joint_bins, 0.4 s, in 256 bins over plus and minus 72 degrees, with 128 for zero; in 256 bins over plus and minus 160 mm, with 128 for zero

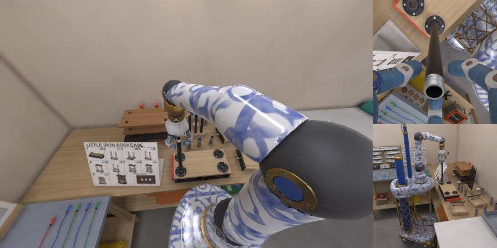R joints -30 -5 -3 114 0 70 -168, 353 146 1155, 0 0 -100, -97 -25 0, 35, tips 0 -25 147, 22 13 147, -21 13 146. Torso joints 583. Base. Head -6 46. Camera 20 143 1609, 70 -7 -72, -10 -100 0

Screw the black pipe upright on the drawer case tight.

129 129 127 127 129 129 126 18 128 135 126 121 124 126 135 124 126 128 128 128 128 128 128
